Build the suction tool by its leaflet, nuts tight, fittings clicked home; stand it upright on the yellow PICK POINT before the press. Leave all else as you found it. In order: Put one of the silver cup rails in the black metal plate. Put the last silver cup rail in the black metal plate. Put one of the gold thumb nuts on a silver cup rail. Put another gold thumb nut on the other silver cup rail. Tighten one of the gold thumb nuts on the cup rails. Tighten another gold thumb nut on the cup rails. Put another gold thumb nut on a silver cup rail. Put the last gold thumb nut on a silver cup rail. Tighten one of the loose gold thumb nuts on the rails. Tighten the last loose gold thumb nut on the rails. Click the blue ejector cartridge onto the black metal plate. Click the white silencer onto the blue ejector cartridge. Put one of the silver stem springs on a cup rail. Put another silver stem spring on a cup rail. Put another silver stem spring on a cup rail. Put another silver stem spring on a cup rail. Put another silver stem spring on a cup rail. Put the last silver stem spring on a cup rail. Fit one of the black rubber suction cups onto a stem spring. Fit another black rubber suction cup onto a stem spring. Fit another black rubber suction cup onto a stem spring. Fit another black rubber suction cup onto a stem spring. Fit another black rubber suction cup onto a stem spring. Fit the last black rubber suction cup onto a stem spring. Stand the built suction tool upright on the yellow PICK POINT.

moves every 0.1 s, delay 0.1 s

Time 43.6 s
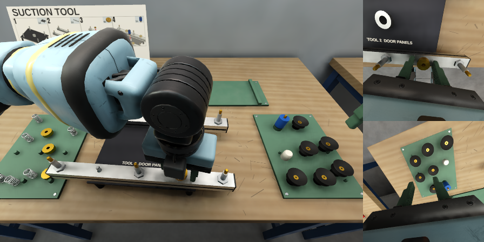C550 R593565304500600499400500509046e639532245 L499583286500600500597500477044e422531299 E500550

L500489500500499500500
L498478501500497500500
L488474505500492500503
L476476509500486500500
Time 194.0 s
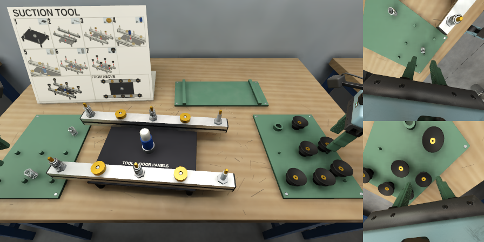C550 R599591313500600499560501580060e639539246 L404580294500600499533499406034e354537235 E500550

L500535500
L501524499501498500500
L501512500
hold
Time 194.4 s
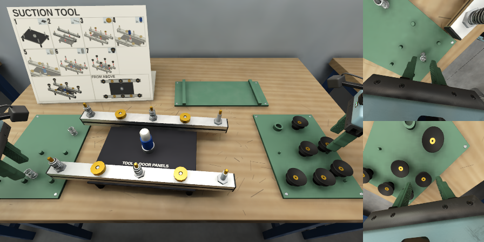C550 R599591313500600499560501580060e639539246 L404592294500600500536500407034e354539234 E500550

L500500500
hold
L500501500
L500508500
L500515501
L500516501
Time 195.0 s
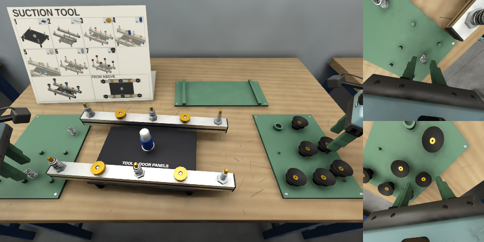C550 R599591313500600499560501580060e639539246 L404594294500600500536500407034e354540234 E500550

L500513500
L500508500
hold
hold
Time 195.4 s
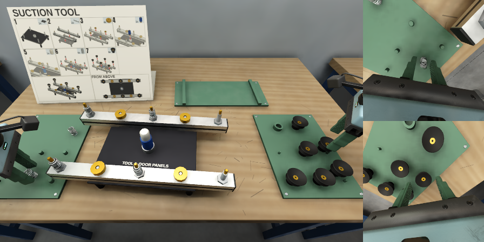C550 R599591313500600499560501580060e639539246 L404599294500600500536500407034e354540234 E500550

L500500500500500500466
hold
hold
hold
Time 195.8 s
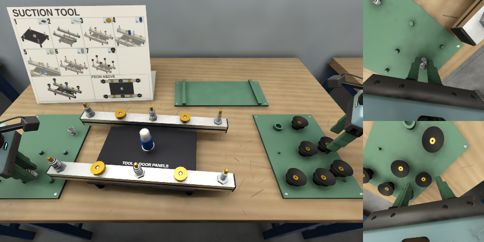C550 R599591313500600499560501580060e639539246 L404599294500600500536500407016e354540234 E500550

hold
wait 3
L500489500
L501476500
L503464501
